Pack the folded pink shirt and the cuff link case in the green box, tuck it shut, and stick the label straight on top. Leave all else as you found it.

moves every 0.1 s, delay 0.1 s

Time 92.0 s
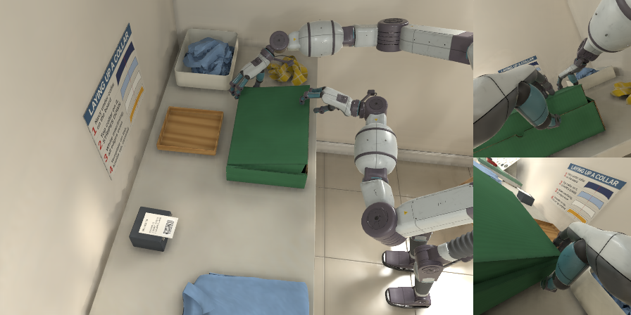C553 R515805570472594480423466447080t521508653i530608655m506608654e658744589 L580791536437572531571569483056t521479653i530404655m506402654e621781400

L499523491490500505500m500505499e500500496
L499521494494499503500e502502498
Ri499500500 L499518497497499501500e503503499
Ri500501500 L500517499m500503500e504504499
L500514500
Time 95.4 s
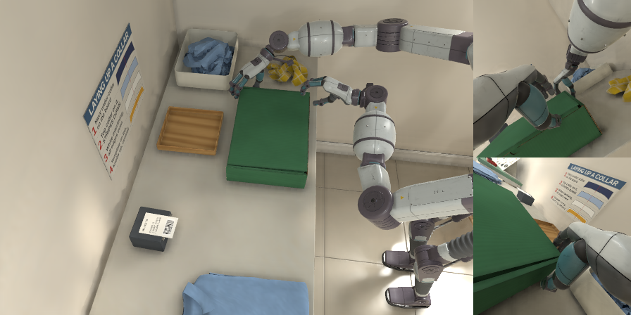C553 R514805570472594480423466447080t521507653i530608655m506608654e658744588 L580787547433571523567571477055t522480653i530404654m506404654e620778413

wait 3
L500501500
hold
L500501500
L498501501
L496501501
L495500501
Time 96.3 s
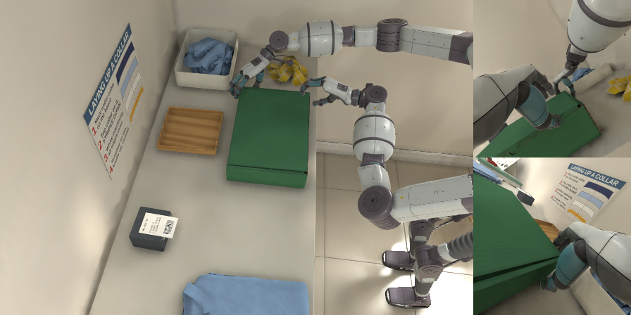C553 R514805570472594480423466447080t521507653i530608655m506608654e658744588 L579787547433571523567571477055t522480653i530404654m506404654e620778413

L496500500
L496500500
L496500500
L496500501e497496499
L497500501
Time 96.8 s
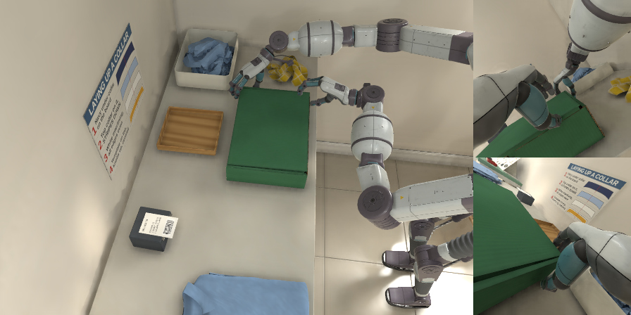C553 R514805570472594480423466447080t521507653i530608655m506608654e658744588 L577787548433571523567571477055t522480653i530404654m506404654e619777413

hold
L500501500
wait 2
L499501500
L497502500
L496502500
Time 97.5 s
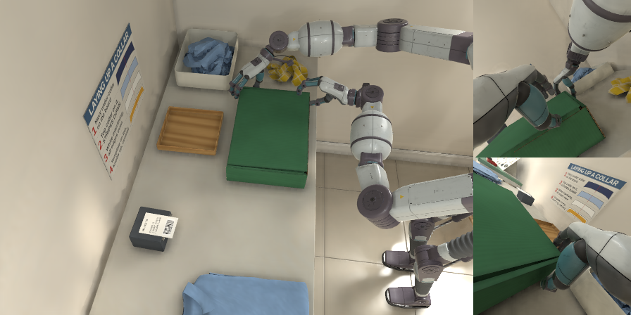C553 R514805570472594480423466447080t521507653i530608655m506608654e658744588 L576788548433571523567571477055t522480653i530404654m506404654e619776413

L496501500
L501500500
Lt499500500
hold
hold
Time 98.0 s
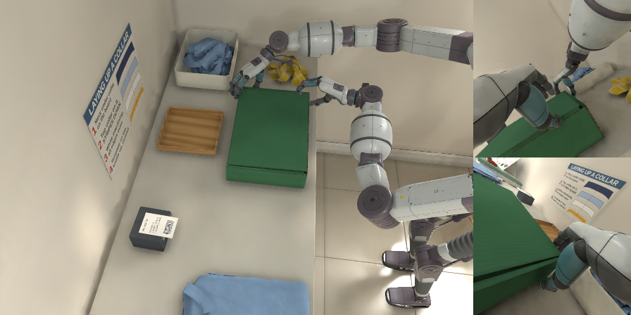C553 R514805570472594480423466447080t521507653i530609655m506608654e658744588 L576788548433571523567571477056t522480653i530404654m506404654e619777413

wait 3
L499501500
L498501500
L498500500
L498499500
L498498500
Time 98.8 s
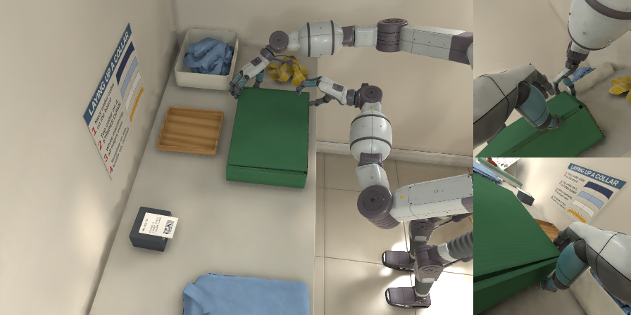C553 R515805570472594480423466447080t521507653i530609655m506608654e658744588 L575788548433571523567571477057t521481653i530404654m506404654e619777413

L499497500
Ri500499500 L499495500
L499494500t500498500
L499493501
L499492501
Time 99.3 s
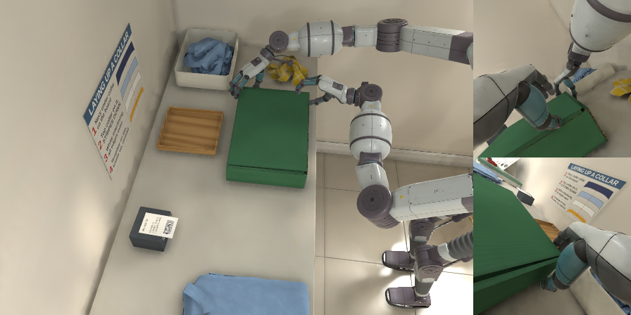C553 R514805570472594480423466447080t521508653i530608655m506608654e658744588 L575785548433571523567571477056t521481653i530404654m506404654e618776413

L499490500
L498488500
L497487500
L497486501
L497485501
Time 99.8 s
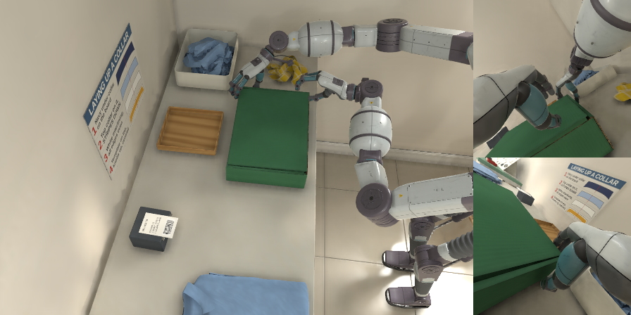C553 R514805570472594480423466447080t521507653i530608655m506608654e658744588 L574779548433571523567571477056t521480653i530404654m506404654e617774414

L496485501
L495485500
L495486500
L496487500
L496489501
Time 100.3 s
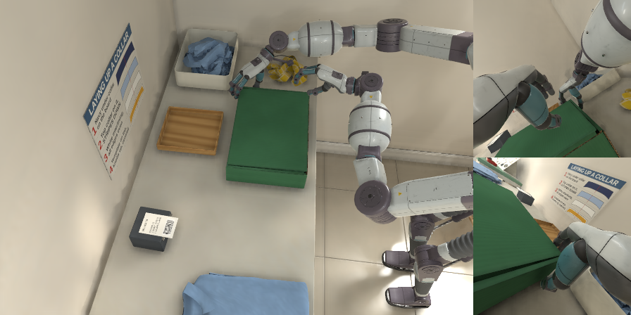C553 R514805570472594480423466447080t521507653i530608655m506608654e658744588 L572772548433571523567571477056t521480653i530404654m506404654e615772415

L496491501
L497495500
Ri501499500 L499498500500501500500
hold
hold
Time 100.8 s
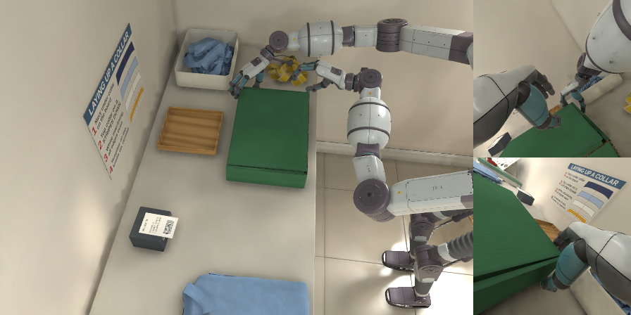C553 R514805570472594480423466447080t521507653i530608655m506608654e658744588 L570768549434571524567570476056t521480653i530404654m506404654e614771415

hold
L502504500
L505508500499500498500
L511515501498500496500e505505503
Ri499500500 L515520502498500494500e507507504
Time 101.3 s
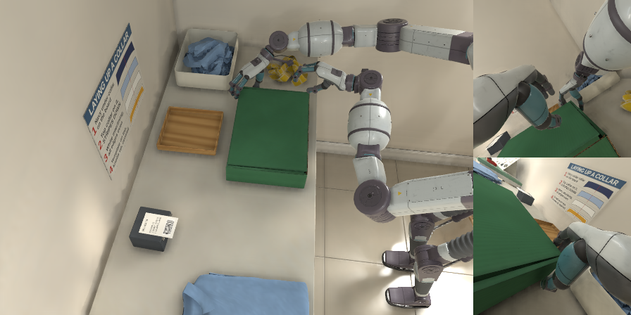C553 R514805570472594480423466447080t521507653i530608655m506608654e658744588 L572772549436573523569568475056t521480653i530404654m506404654e616772415

L518525502498500493500e509510504
L518526502498500493500e503503504
L513524503498500495500e496494503
L505521503498500496500e496494502
L498518502e500500501
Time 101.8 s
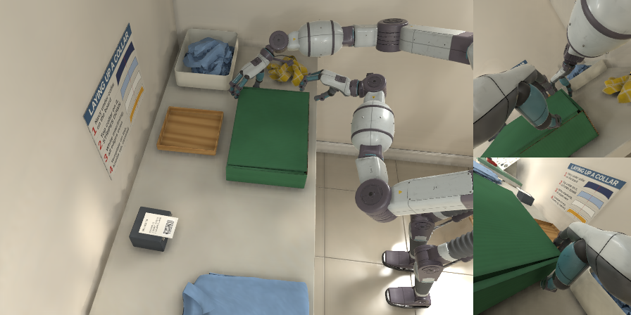C553 R514805570472594480423466447080t521508653i529608655m506608654e658744588 L580785550443580520575560473056t521480653i530404654m506404654e617773417

L493514501e501502500
L493508501
Ri501500500 L495505500
hold
L499501500
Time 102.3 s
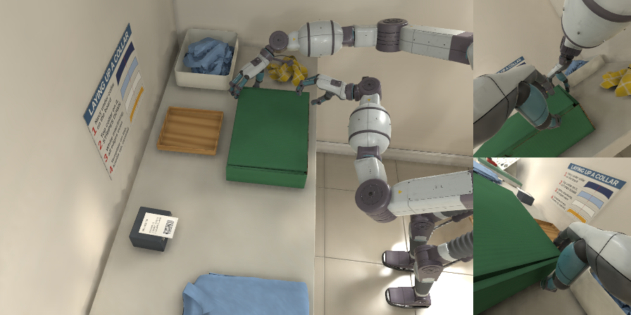C553 R514805570472594480423466447080t521507653i530608655m506608654e658744588 L577790550444581520576559473056t521480653i530404654m506404654e617774417

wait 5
Ri499500500 L500499500
hold
hold
hold
Ri501500500
L498500500
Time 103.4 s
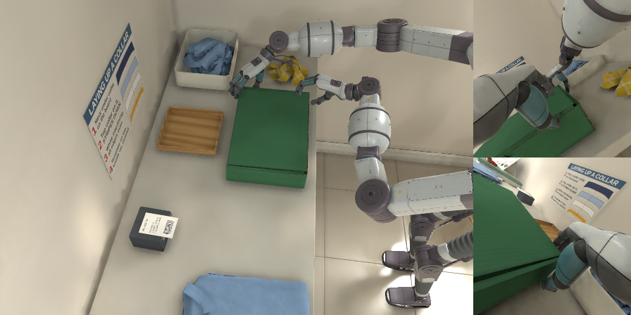C553 R514805570472594480423466447080t521508653i529609655m506608654e658744588 L577789550444581520576559473056t521480653i530404654m506404654e617773417

L497500500
L496500500
L497500501
Ri500499500 L497500501
L497500501
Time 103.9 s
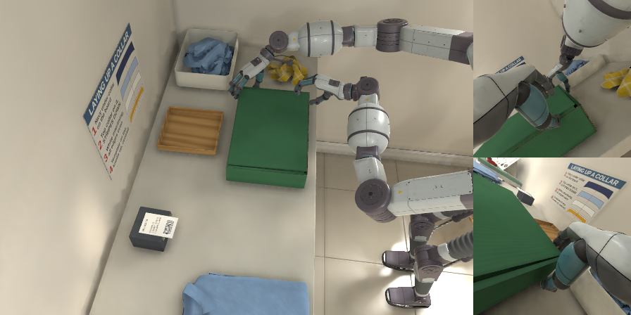C553 R514805570472594480423466447080t521507653i530609655m506608654e658744588 L575789550444581520576559473056t521480653i530404654m506404654e617773417

L496500500
L496500500
L496500500
hold
hold
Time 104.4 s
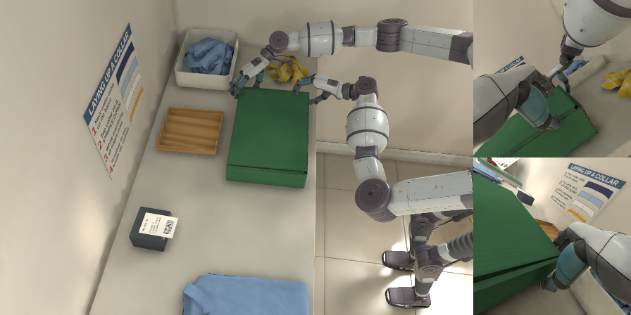C553 R514805570472594480423466447081t521507653i530609654m506608654e658744588 L574789551444581520576559473058t522482653i530404654m506404654e617773417

L498501500
L497500500t499497500
hold
Lt499496500
Ri500498500 L498500500t499495500
L497499500t499494500
Ri500497500
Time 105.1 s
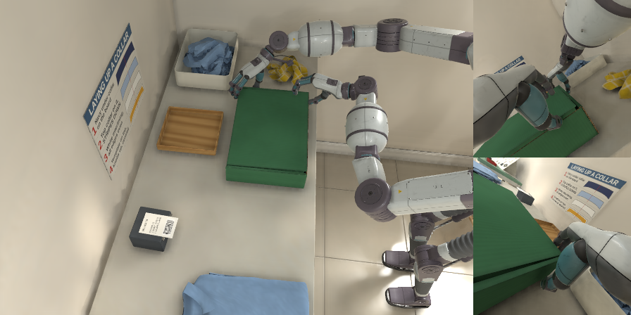C553 R514805570472594481423466447081t521507653i529610654m506608654e658744588 L574789551444581520576559473059t522483653i530404654m506404654e616773417

L498499499t499493500
Ri501496501 L498499499t499492499
L497499500
L497499500t498492499
L497498500
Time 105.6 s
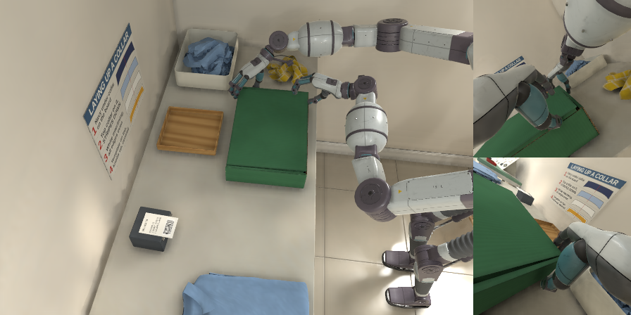C553 R514805570472594481422466447081t521507653i529610655m506608654e658744588 L573788551445581520576559473057t522482653i530404654m506404654e616772417

Ri501495500 L498498499t499492499
L497498499
L497498500
L497497500
Ri501495500 L497496500t499491499
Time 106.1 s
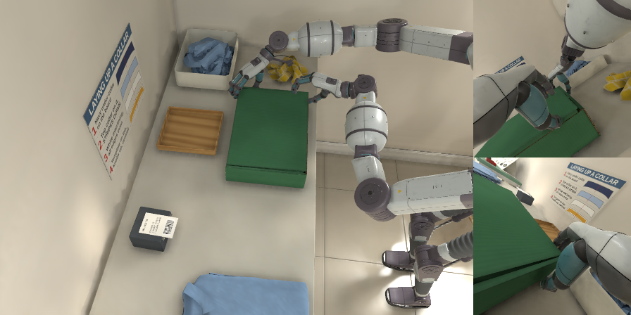C553 R514805570472594481422466447081t521507653i529609655m506608654e658744588 L573787551445581520576559473058t521482653i530404654m506404654e616772417

L497496500
L498495500
Ri502495500 L497494499t499490499
L497495499
Lt498489499
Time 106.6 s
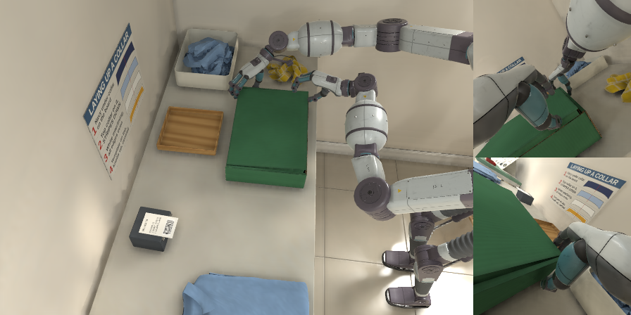C553 R514805570472594481422466447080t521507653i530609654m506608654e658744588 L573785551445581520576559473058t522482653i530404654m506404654e616772417

hold
hold
L503501499t499488499
Ri501494500 L507503499
L506506499
L501507500
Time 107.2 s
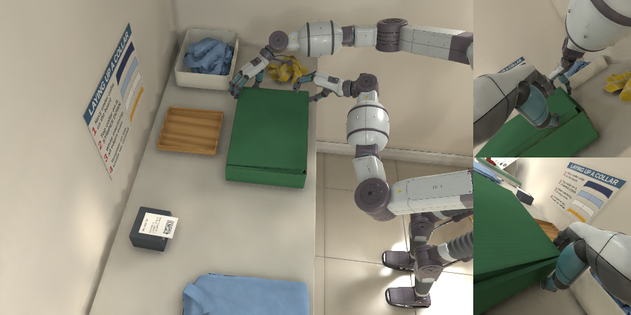C553 R514805570472594481422466447080t521507653i530607654m506608654e658744588 L575786550444581520576559473050t520475653i530404654m506404654e617773417

Ri500496500 L496506500t500496500
L493504501t500498500
Lt501498500
Ri501497501 Lt501497500
Lt501497500
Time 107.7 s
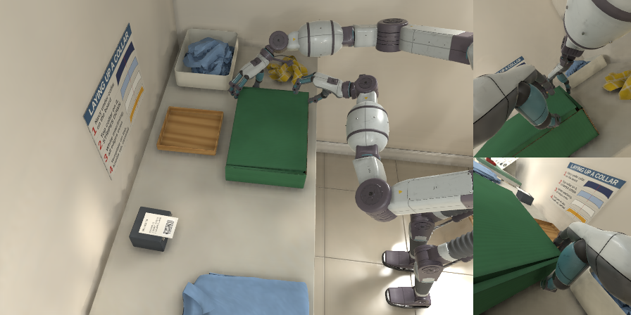C553 R514805570472594481422466447080t521507653i530608655m506608654e658744588 L574787551445581520576559473054t521479653i530404654m506404654e617773417

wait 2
L497501500t501497499
L497500500
L497498500
L497497500
Ri501497500 L498496500t501495500
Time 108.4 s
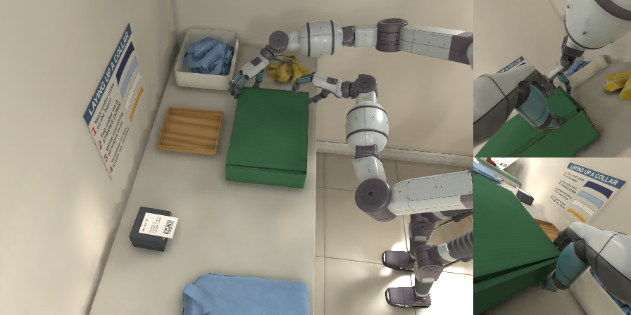C553 R514805570472594480422466447080t521507653i530608655m506608654e658744588 L573787551445581520576559473057t522482653i530404654m506404654e617773417

L498495500
L498494500t500494500
L498493500t500496500
Ri500498499 L499492500t499502500
L498491500
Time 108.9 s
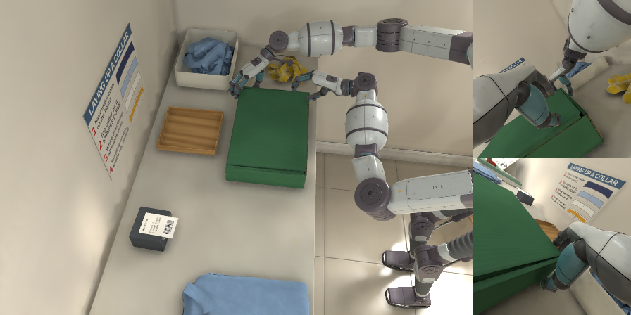C553 R514805570472594480423466447079t521507653i530606655m506608654e658744588 L572784551444581520576559473052t522477653i530404654m506404654e616772417

Ri500499499 L497490501t499503500
L496488501
Ri500500501 L495488501
Ri500501501 L495488500t500501500
L496489500
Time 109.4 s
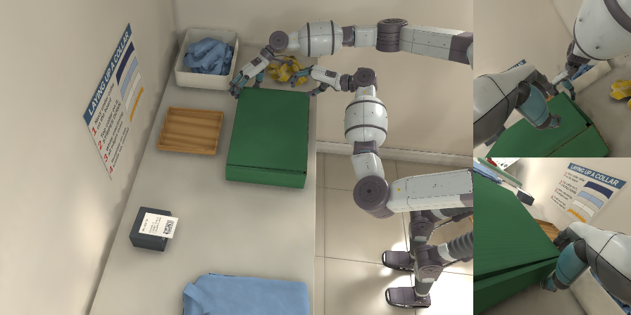C553 R514805570472594480423466447080t521507653i530607655m506608654e658744588 L570778551444581520576559473055t521480653i530404654m506404654e614770418

L496490500
L495491501
Ri500501500 L495492501
hold
hold
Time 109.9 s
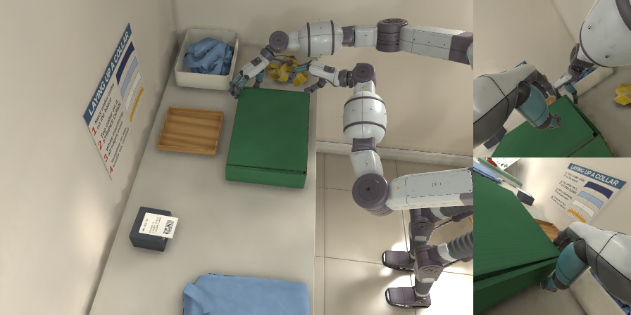C553 R514805570472594480423466447080t521507653i530608655m506608654e658744588 L568773551444581520576559473056t521480653i530404654m506404654e613768419

hold
L501503500499501497500t500502500i500498500m500498500e496494499
L503506501498502494500e492489498
L506511502496504490500t500505500i500495500m500495500e488484498
L509516503494506486500t500502500i500499500m500499500e486481498
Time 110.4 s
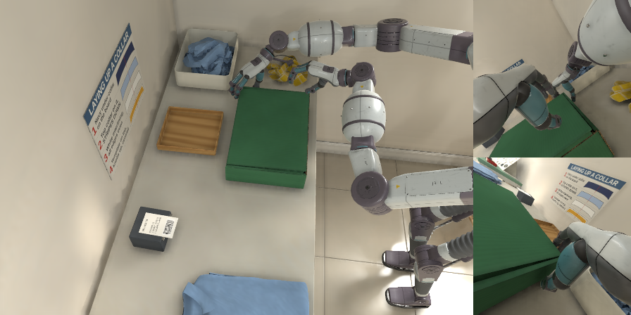C553 R515805570472594480423466447080t521507653i530608655m506608654e658744588 L570777552451585519580552469060t521482653i530402654m506401654e611764419

L509517504493507484500t500504500i500496500m500496500e485477499
L510518504493507484500t500501500i500499500m500499500e487477500
L507517503495506486500t500504500i500495500m500496500e491485501
L503516503496504489500t500507500i500493500m500493500e492487501
L497516502498502493500t500510500i500491500m500491500e492485500
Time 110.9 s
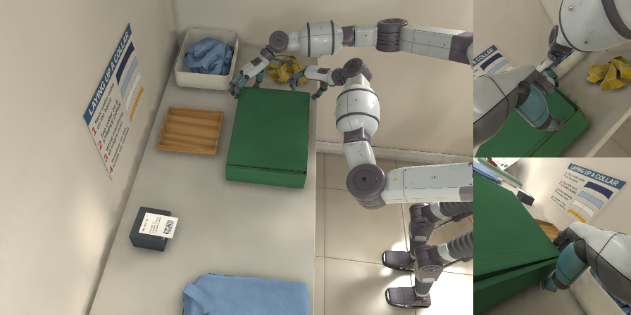C553 R515805570472594480423466447080t521507653i530608655m506608654e658744588 L574787553476596512586527456070t521487653i530396654m506396654e605755419

L493514502499501497500m500493500e495489500
L493511501
L496508501
hold
L499500500
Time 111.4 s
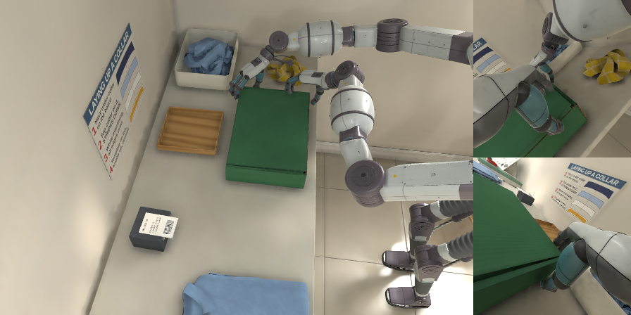C553 R514805570472594480423466447080t521507653i530608655m506608654e658744588 L572791554478597511586524455084t521495653i530390654m506390654e603752419

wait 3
L499500500
L497500500
L496500501
L496500501
L497500501
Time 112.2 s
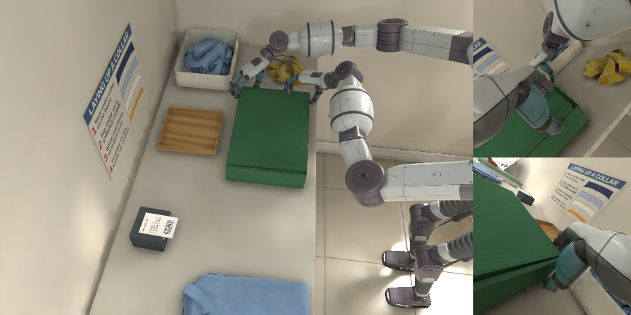C553 R514805570472594480423466447080t521507653i530608655m506608654e658744588 L570792554478597511586524455084t521495653i530390654m506390654e603752419

L497500500
L496500500
L496501500t500498500
L497501500
L498501500t499496500
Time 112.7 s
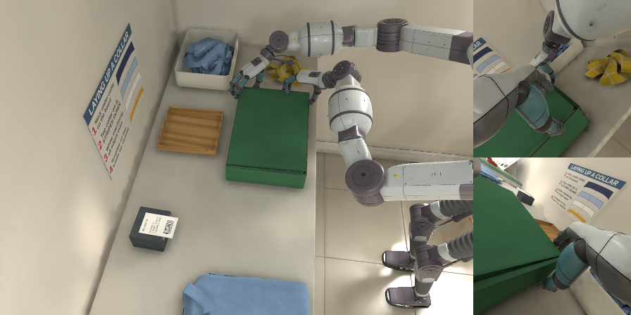C553 R514805570472594480423466447081t521507653i530609655m506608654e658744588 L569792554478597511586524455087t522497653i530390654m506390654e603752419

Ri500499500 L498500500
L497500500t499495500
Lt499495501
Ri500498500 Lt498494501
L498499500500500502500
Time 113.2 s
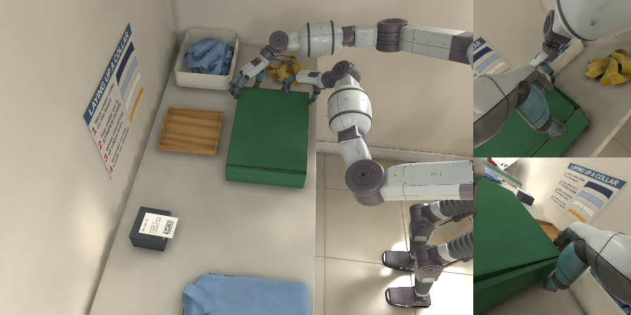C553 R514805570472594481423466447081t521507653i530610655m506608654e658744588 L568791554479597511586524455087t523498653i530390654m506390654e603752419

Ri500497500 L498499500501500504500t498493500
L498498500501500505500
Ri501496500 L499498499501500506500t497492500
L499497500501500507500t497491500
Ri501495500 L498496500501500507500
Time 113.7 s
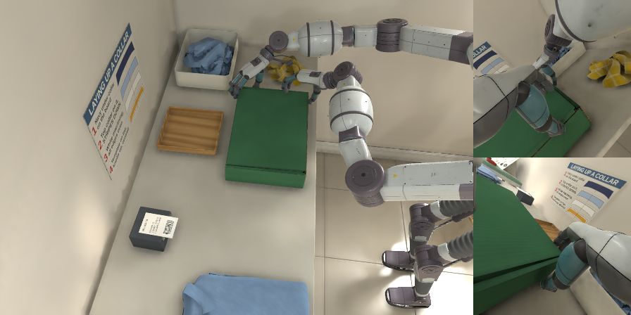C553 R514805570472594481422466447081t521507653i529610654m506608654e658744588 L568790554471595513584531456088t523498653i530390654m506390654e604753419

L498496499500501506500t496490500
L499496499500501506500t496489500
Ri502494500 L498495499501500507500t496488501
Ri502493501 L498495499501500507500t496487501
L498495499500500505500t496486501
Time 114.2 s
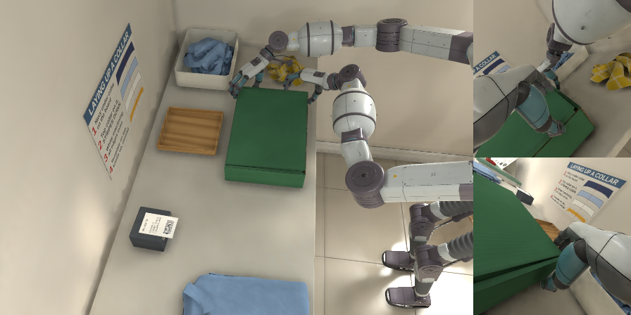C553 R514805570472594481422466447081t521507653i529610654m506608654e657744588 L568788554461591514580541456089t522499653i530390654m506390654e604753418

L498495499500500504500
Ri502492500 L497494499t496485500
L497494499500500503500t496484500
Ri502491500 L497494500
L498495500t496484500
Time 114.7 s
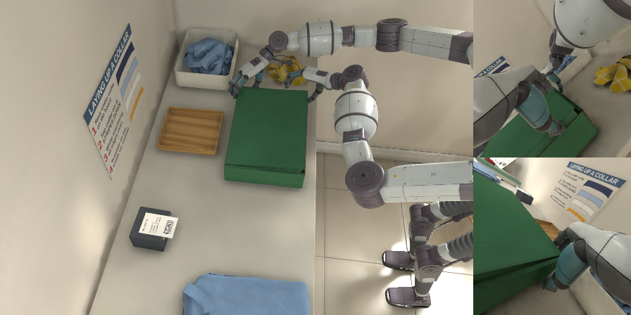C553 R514805570472594481422466448081t521507653i529610654m506608654e657744588 L569786554457589514578545456087t522497653i530390654m506390654e604753419

L497496499t496484500
Ri503491501 L497497499t496484500
hold
Lt497484500
Ri502490500
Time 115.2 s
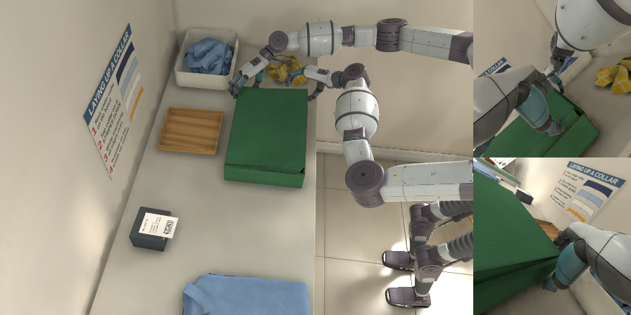C553 R514805570472594481422466448081t521507653i530609655m506608654e657744588 L569784554457589514578544456085t521496653i530390654m506390654e603752419

hold
L496499500t497484500
L496497500
L497495499t497483500
L497494499
L496493500
L495491500
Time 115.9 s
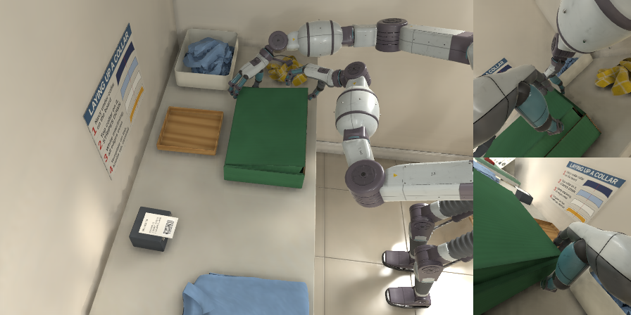C553 R514805570472594481422466448080t521507653i530608654m506608654e657744588 L569782554457589514578544456084t521494653i530390654m506390654e603752419

L495489500
L495489500t498485499
Ri502490500 L495490500
L495491500
L496492500t499488500
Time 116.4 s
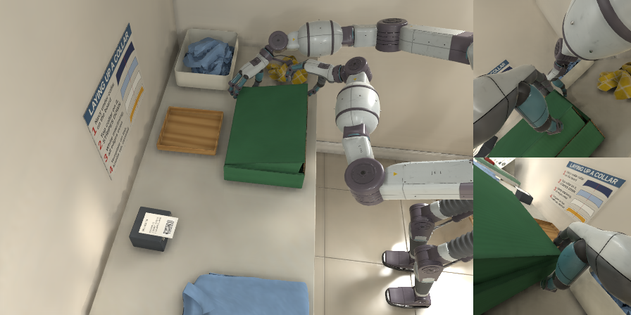C553 R514805570472594481422466448080t521507653i530608654m506608654e657744588 L569776554457589514578544456081t520492653i530390654m506390654e602749419

L496495500
Ri502491501 L496497500t499490500
hold
Lt500490501
Lt500491501
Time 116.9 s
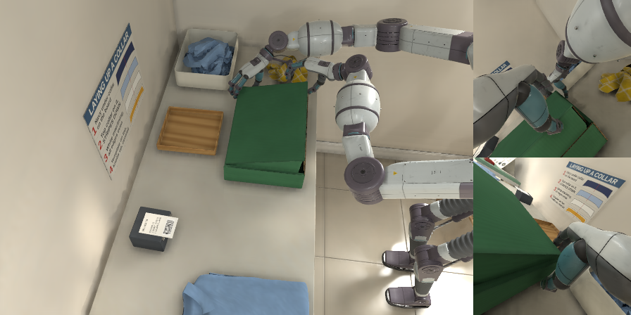C553 R514804570472594481422466448080t521507653i530608655m506608654e657744588 L568774554457589514578545456082t521492653i530390654m506390654e602749419

Ri502491500 Lt500491501
L498501500t500492500
L503501499t500492500
L508501498
L511501498t500494500
Ri501495500 L511501499t500496500
Ri500498500 L506504500501501499500t500499500
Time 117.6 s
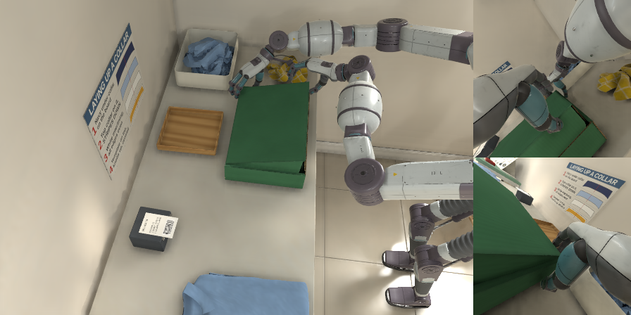C553 R514804570472594480422466447077t521507653i531602655m506608654e658744588 L572775553456589514578545456077t521487653i530390654m506390654e603751419

Ri499500500 L501509500500501496500t500505500e500502498
Ri499501500 L498517500500501492500t501507500e501503497
Ri499502500 L497521500500501489500t501507500
Ri500503499 L497518500500501490500
Ri500504499 L498513500500500493500
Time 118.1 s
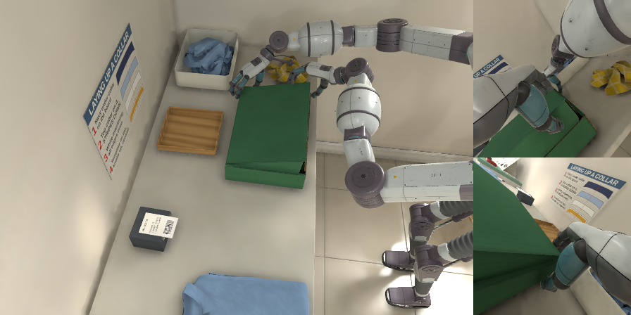C553 R514805570472594480423466447078t521508653i530604655m506608654e658744588 L572782553468594515582535455083t521493653i530390654m506390654e604753418

Ri500504500 L499506500
Lt500501500
hold
hold
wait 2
L498497499502501503500i499500500
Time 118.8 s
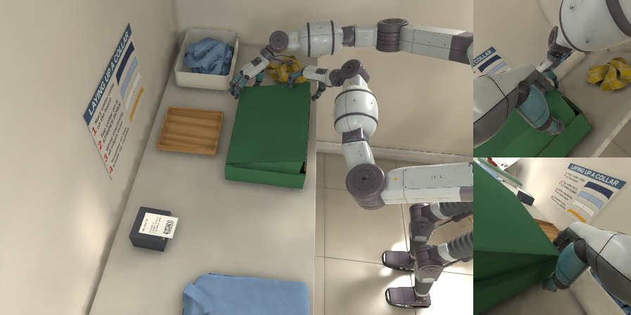C553 R514805570472594480423466447080t521508653i530608655m506608654e658744588 L572785553472595515583532455084t521495653i530390654m506390654e604754417

L496494499503501505500
L494496499503501505500
L492498501502501504500
L493500501
L495500501501500501500
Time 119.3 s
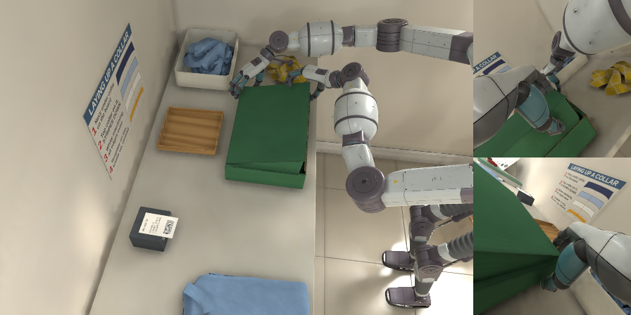C553 R515805570472594480423466447080t521508653i530608655m506608654e658744588 L569783553465592519580539455086t522496653i529390654m506390654e604754415

L496498501e497496499
L496496500t498496500
Ri500499500 L496493500
Ri500498500 L497491500t497494500
L497488500t497494500
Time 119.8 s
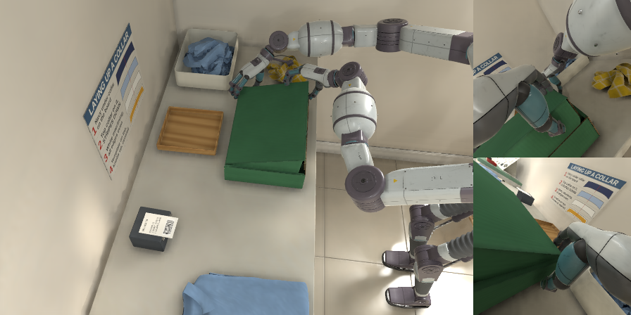C553 R514805570472594480423466447081t521508653i530610655m506608654e658744588 L568781554465592520580540456088t523498653i529390654m506390654e603753415

Ri500497500 L497487500t497493500
L496485501499500500500
Ri500497500 L495484501t497493500
Ri500497500 L493482501499500499500t497493500e494487502
Ri500496500 L493481500t497493500e494486501
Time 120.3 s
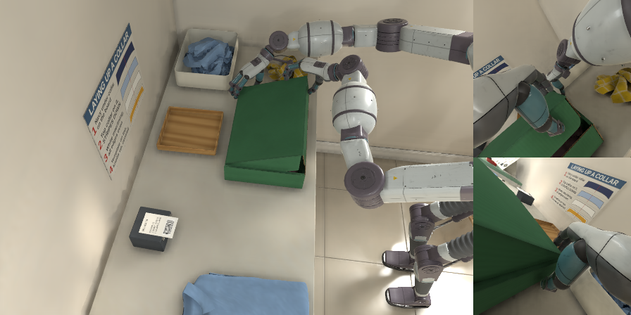C553 R514805570472594481423466447081t521507653i529609654m506608654e658744588 L567773554466592519581539456086t522496653i529390654m506390654e601749417

L492480500e495486501
L492482501500501500500e495488502
Ri501496500 L491482501499501499500
L491483501
L490482501
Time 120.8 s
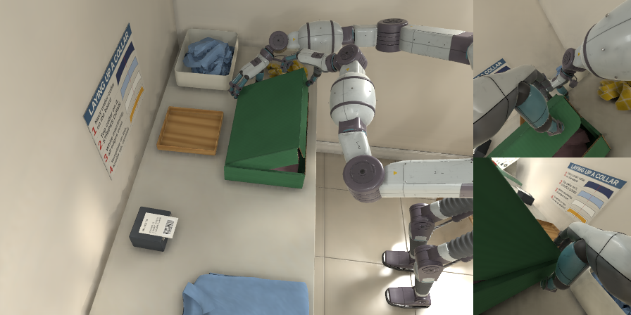C553 R514805570472594481423466447081t521507653i529609654m506608654e658744588 L563763555468593518581537455084t521494653i529390654m506390654e598742418

L490483501499500500500t497495501
L489483501499500499500
Ri501496501 L488483501e495484503
L488483502500500499500e492476500
L488483502e491470499
